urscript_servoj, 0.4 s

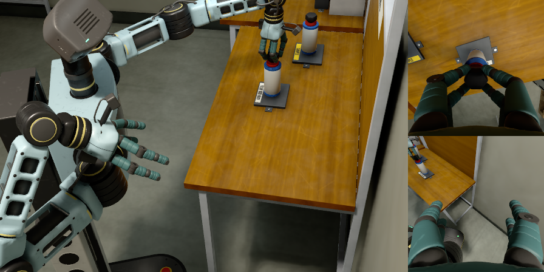R joints 99 136 -10 137 -28 91 -79, 182 -282 447, 77 15 -62, 27 -96 11, 112, tips 19 -66 131, 19 66 131, -19 66 131, -19 -66 131. L joints 91 32 -77 39 -100 99 -124, 619 350 173, 0 0 -100, -65 -76 0, 17, tips 19 17 130, 19 -17 130, -19 -17 130, -19 17 130. Torso joints 700. Base. Camera 220 -1033 1156, 8 73 -68, 98 -17 -7
servoj([1.7275, 2.3777, -0.1670, 2.3988, -0.4929, 1.5857, -1.3745]) # right
rq_move(0) # right
set_thumb([0.019, -0.066, 0.131]) # right
set_index([0.019, 0.066, 0.131]) # right
set_middle([-0.019, 0.066, 0.131]) # right
set_ring([-0.019, -0.066, 0.131]) # right
servoj([1.5933, 0.5529, -1.3462, 0.6811, -1.7456, 1.7333, -2.1674]) # left
rq_move(216) # left
set_thumb([0.019, 0.017, 0.130]) # left
set_index([0.019, -0.017, 0.130]) # left
set_middle([-0.019, -0.017, 0.130]) # left
set_ring([-0.019, 0.017, 0.130]) # left
set_torso([0.700])
set_base([0.000, 0.000, 0.0000])

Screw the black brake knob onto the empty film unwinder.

servoj([1.7263, 2.3774, -0.1670, 2.3990, -0.4936, 1.5847, -1.3744]) # right
servoj([1.6007, 0.5506, -1.3682, 0.6729, -1.7279, 1.7245, -2.9120]) # left
rq_move(245) # left
set_thumb([0.019, 0.018, 0.130]) # left
set_index([0.019, -0.018, 0.130]) # left
set_middle([-0.019, -0.018, 0.130]) # left
set_ring([-0.019, 0.018, 0.130]) # left
set_base([0.000, 0.000, -0.0002])
